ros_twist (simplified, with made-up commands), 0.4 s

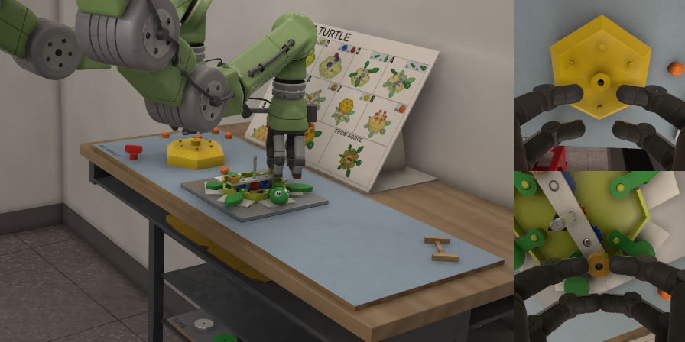R 534 -5 41, 0 0 -100, 46 89 0, 14, tips 18 -15 130, 18 15 131, -18 7 127, -18 -6 127. L 469 232 70, 0 -1 -100, 4 -100 1, 27, tips 19 21 131, 18 -21 131, -18 -20 130, -18 20 130. Base. Camera -344 -1142 522, 55 77 -31, 82 -57 5

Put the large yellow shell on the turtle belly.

right_twist: {linear: {x: -0.020, y: -0.018, z: -0.001}, angular: {x: 0.01, y: -0.01, z: -1.44}}
right_gripper: {position: 0.000}
right_thumb: {thumb_x: 0.000, thumb_y: -0.006, thumb_z: 0.004}
right_index: {index_x: 0.000, index_y: 0.008, index_z: 0.005}
right_middle: {middle_x: 0.000, middle_y: 0.008, middle_z: 0.006}
right_ring: {ring_x: 0.000, ring_y: -0.007, ring_z: 0.006}
left_twist: {linear: {x: 0.000, y: 0.000, z: 0.000}, angular: {x: 0.00, y: 0.00, z: 0.00}}
left_gripper: {position: 0.027}
left_thumb: {thumb_x: 0.000, thumb_y: 0.000, thumb_z: 0.000}
left_index: {index_x: 0.000, index_y: 0.000, index_z: 0.000}
left_middle: {middle_x: 0.000, middle_y: 0.000, middle_z: 0.000}
left_ring: {ring_x: 0.000, ring_y: 0.000, ring_z: 0.000}
cmd_vel: {linear: {x: 0.000, y: 0.000}, angular: {z: 0.000}}
